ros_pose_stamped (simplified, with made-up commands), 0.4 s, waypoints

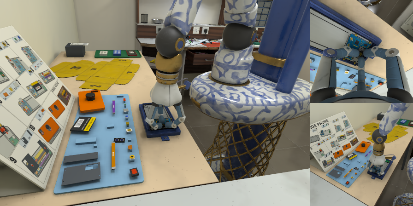R 399 126 21, 1 0 -100, 18 98 0, 13, tips 0 -14 133, 12 7 133, -12 7 133. Base. Camera 616 563 360, -35 -81 -47, -93 37 5
pose: {position: {x: 0.3994, y: 0.1258, z: 0.0209}, orientation: {x: 0.090, y: 0.996, z: 0.000, w: 0.004}}
gripper: {position: 0.0127}
thumb: {thumb_x: 0.0000, thumb_y: -0.0145, thumb_z: 0.1326}
index: {index_x: 0.0123, index_y: 0.0072, index_z: 0.1326}
middle: {middle_x: -0.0124, middle_y: 0.0071, middle_z: 0.1325}
base: {forward: 0.0000, left: 0.0000, turn_left: 0.000}

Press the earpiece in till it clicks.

pose: {position: {x: 0.3995, y: 0.1259, z: 0.0257}, orientation: {x: 0.090, y: 0.996, z: 0.000, w: 0.004}}
gripper: {position: 0.0134}
thumb: {thumb_x: 0.0000, thumb_y: -0.0143, thumb_z: 0.1326}
index: {index_x: 0.0124, index_y: 0.0073, index_z: 0.1326}
middle: {middle_x: -0.0121, middle_y: 0.0068, middle_z: 0.1327}
base: {forward: -0.0001, left: -0.0002, turn_left: 0.000}
